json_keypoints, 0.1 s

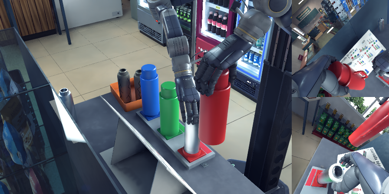R 461 110 206, 0 0 -100, 23 97 0, 66, tips 16 7 125, 22 88 126, 4 86 126, -12 85 122, -28 86 109. L 507 274 424, 0 -1 -100, -98 18 0, 69, tips 15 -5 125, 21 -89 125, 4 -88 125, -12 -82 121, -28 -84 109. Base. Camera 955 801 844, -35 -75 -55, -89 45 -6
{"right": {"points": [460.6, 110.2, 325.5, 450.9, 68.5, 205.6, 470.5, 151.7, 205.5], "thumb": [15.9, 6.8, 124.5], "index": [21.6, 88.1, 125.6], "middle": [3.6, 86.4, 125.7], "ring": [-12.2, 84.7, 122.1], "little": [-28.1, 85.8, 109.4]}, "left": {"points": [506.4, 274.7, 544.3, 462.9, 282.1, 424.2, 550.3, 265.9, 424.4], "thumb": [14.7, -4.7, 124.6], "index": [20.9, -88.9, 125.4], "middle": [4.1, -88.2, 125.0], "ring": [-12.4, -82.1, 121.4], "little": [-27.6, -84.4, 108.7]}, "base": [0.0, 0.0, 0.000]}

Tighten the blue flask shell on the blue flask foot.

{"right": {"points": [461.0, 105.5, 363.8, 456.0, 51.0, 244.0, 466.0, 159.4, 243.7], "thumb": [15.1, -5.3, 124.4], "index": [20.6, 98.1, 125.6], "middle": [3.6, 98.9, 125.6], "ring": [-12.2, 98.3, 121.8], "little": [-27.2, 96.0, 106.4]}, "left": {"points": [506.2, 274.5, 544.9, 470.1, 280.6, 424.8, 542.7, 267.1, 425.0], "thumb": [15.7, -22.7, 123.6], "index": [19.9, -77.9, 125.4], "middle": [4.9, -80.2, 124.3], "ring": [-12.4, -82.7, 121.3]}}
